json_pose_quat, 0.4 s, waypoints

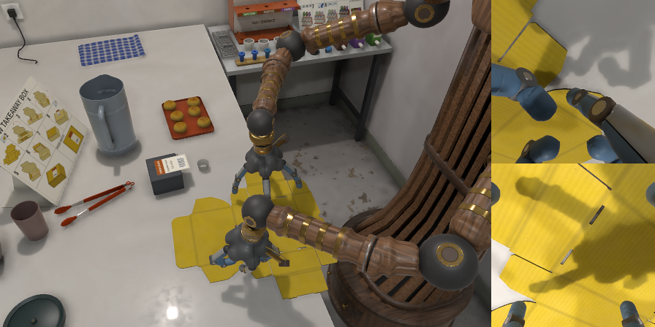R 615 -99 813, -9 2 -100, 23 97 -1, 195, tips 0 -110 179, 109 0 179, 0 109 179, -110 0 179. L 768 165 794, 12 -12 -99, 5 99 -11, 17, tips 0 3 180, 34 0 132, 0 -34 132, -34 0 132. Base. Camera 919 797 1836, -18 -70 -69, -97 25 0
{"right": {"position": [0.615, -0.099, 0.813], "rotation": [0.048, -0.115, -0.992, -0.003], "gripper": 0.195, "thumb": [0.000, -0.110, 0.179], "index": [0.109, 0.000, 0.179], "middle": [0.000, 0.109, 0.179], "ring": [-0.110, 0.000, 0.179]}, "left": {"position": [0.768, 0.165, 0.794], "rotation": [0.061, 0.023, 0.996, -0.058], "gripper": 0.017, "thumb": [0.000, 0.003, 0.180], "index": [0.034, 0.000, 0.132], "middle": [0.000, -0.034, 0.132], "ring": [-0.034, 0.000, 0.132]}, "base": [0.000, 0.000, 0.000]}

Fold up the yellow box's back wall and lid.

{"right": {"position": [0.571, -0.040, 0.812], "rotation": [0.012, -0.258, -0.966, -0.008], "ring": [-0.109, 0.000, 0.179]}, "left": {"position": [0.794, 0.180, 0.792], "rotation": [0.041, 0.022, 0.990, -0.130], "gripper": 0.015, "thumb": [0.000, 0.000, 0.179], "index": [0.035, 0.000, 0.133], "middle": [0.000, -0.034, 0.133]}}
